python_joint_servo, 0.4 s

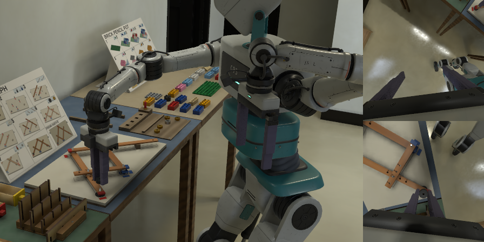R joints 86 -1 -95 44 92 -84 -160, 579 -15 74, -1 0 -100, -43 91 0, 27. L joints 25 120 -2 119 126 -97 24, 282 403 321, 0 0 -100, 0 -100 0, 128. Torso joints 340. Base. Camera 924 1537 942, -34 -86 -39, -94 35 4
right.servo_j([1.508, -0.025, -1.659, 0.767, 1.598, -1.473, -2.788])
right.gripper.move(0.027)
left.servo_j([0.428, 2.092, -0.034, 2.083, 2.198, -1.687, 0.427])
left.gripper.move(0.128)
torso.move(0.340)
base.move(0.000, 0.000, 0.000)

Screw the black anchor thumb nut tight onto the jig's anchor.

right.servo_j([1.486, -0.033, -1.664, 0.749, 1.579, -1.446, -2.805])
right.gripper.move(0.000)
left.servo_j([0.429, 2.091, -0.035, 2.082, 2.198, -1.687, 0.427])
